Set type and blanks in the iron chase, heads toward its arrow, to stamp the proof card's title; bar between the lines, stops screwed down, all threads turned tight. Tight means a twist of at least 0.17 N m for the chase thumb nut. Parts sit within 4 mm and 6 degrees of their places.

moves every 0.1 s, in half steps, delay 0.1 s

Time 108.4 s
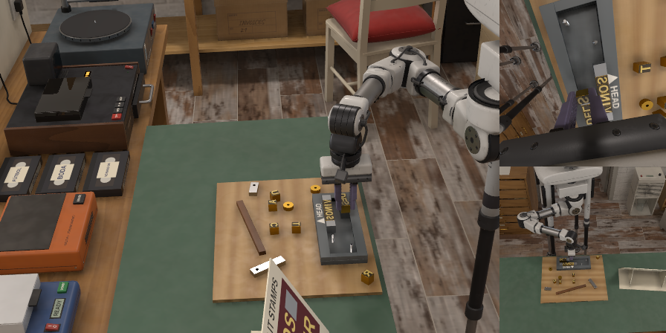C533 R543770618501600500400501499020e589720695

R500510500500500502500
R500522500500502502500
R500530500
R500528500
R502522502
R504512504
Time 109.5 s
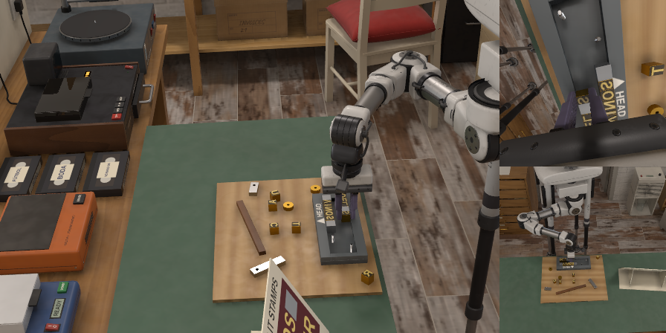C533 R544777619499600500400499500020e591724695

hold
hold
hold
hold
R498482500
R498466502500502500500
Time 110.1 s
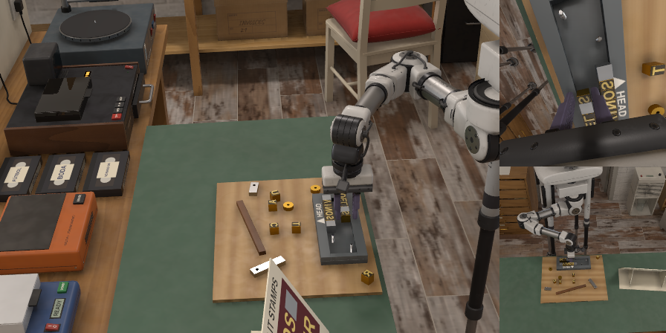C533 R544776619499600500400499500028e590723695

R492466506500516500500
R482476514500534500504
R466486524500564500500e500494500
R454492531500588500500
R448496535500602500500
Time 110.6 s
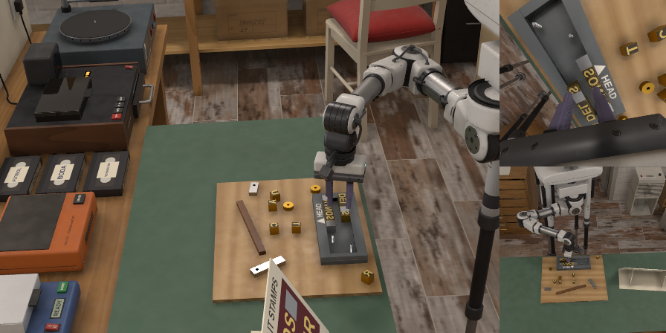C533 R538770623499600500408500540032e590720695

R448498537500604500500
R448500539500606500500
R446502539500608500500
R446500539500608500500
R446500539502606500500
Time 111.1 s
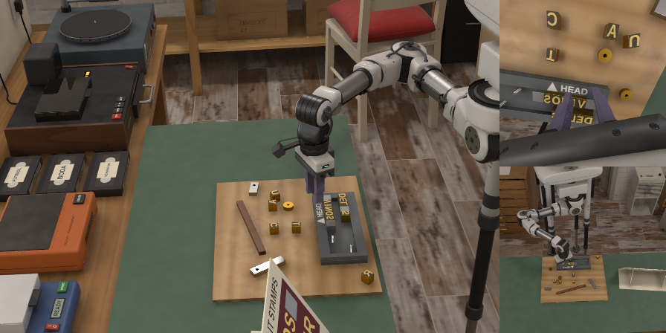C533 R524770633500600499479501598032e589716695

R446500539502606500500
R446502537502606500500e482494492
R446504537502606502500e482498492
R448506537502606502500e482500492
R450508535500600500500
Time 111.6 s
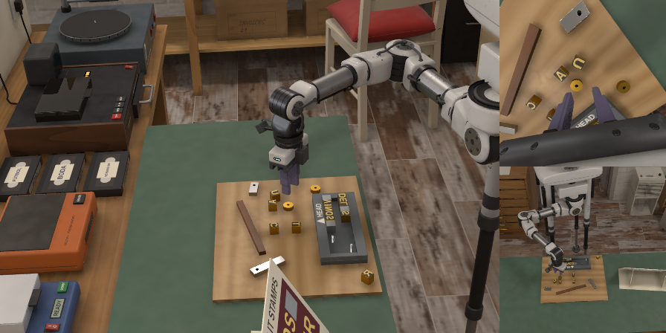C533 R510770643500600500567500574032e584715692

R456512534500588500500
R468512524502562500500
R482508514502538502500
R492506506
R496506502500506500500
